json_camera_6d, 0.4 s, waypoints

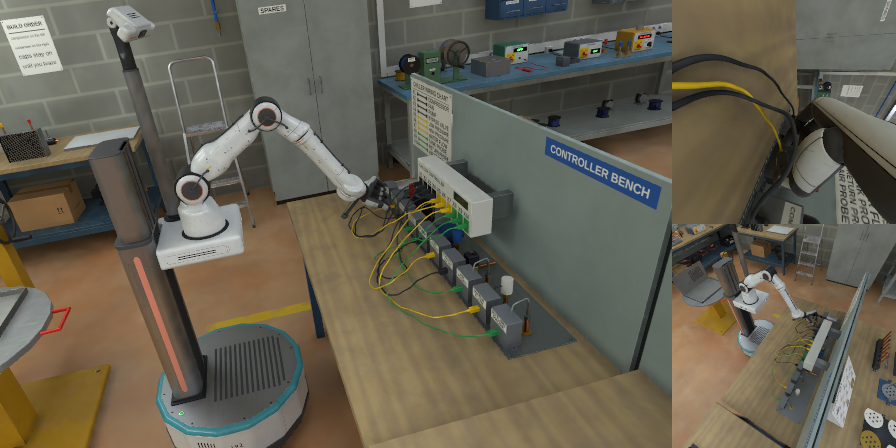R 221 -74 1953, 82 40 41, -22 -44 87, 4, tips 25 50 154, 25 87 157, 9 62 98, -14 58 87, -31 57 79. Base. Camera 912, -11 -88 -47
{"arm": {"position": [0.221, -0.074, 1.953], "rotation": [-0.531, 0.803, 0.270, -0.222, -0.440, 0.870], "gripper": 0.004, "thumb": [0.025, 0.050, 0.154], "index": [0.025, 0.087, 0.157], "middle": [0.009, 0.062, 0.098], "ring": [-0.014, 0.058, 0.087], "little": [-0.031, 0.057, 0.079]}, "base": [0.000, 0.000, 0.000]}

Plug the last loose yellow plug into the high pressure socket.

{"arm": {"position": [0.209, -0.086, 1.944], "rotation": [-0.530, 0.803, 0.271, -0.223, -0.440, 0.870], "gripper": 0.002, "thumb": [0.024, 0.050, 0.155], "index": [0.025, 0.084, 0.157], "middle": [0.009, 0.062, 0.104], "ring": [-0.014, 0.058, 0.092], "little": [-0.031, 0.056, 0.083]}, "base": [0.000, 0.000, 0.000]}
